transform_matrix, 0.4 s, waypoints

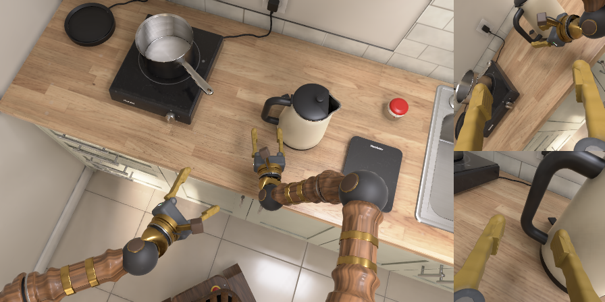R 560 -431 103, 88 -42 -21, -43 -90 0, 59. L 445 -167 281, 43 -78 -46, -87 -22 -45, 100. Camera 249 -137 1114, 29 -15 -94, -44 -90 1
right matrix: 0.191 -0.430 0.882 0.560 -0.090 -0.903 -0.421 -0.431 0.978 0.001 -0.211 0.103; gripper: 0.059
left matrix: -0.248 -0.867 0.433 0.445 -0.593 -0.218 -0.775 -0.167 0.766 -0.449 -0.460 0.281; gripper: 0.100

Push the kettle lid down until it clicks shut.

right matrix: 0.183 -0.431 0.884 0.496 -0.088 -0.902 -0.422 -0.404 0.979 0.000 -0.203 0.132; gripper: 0.099
left matrix: -0.247 -0.867 0.434 0.445 -0.595 -0.218 -0.774 -0.167 0.765 -0.449 -0.462 0.281
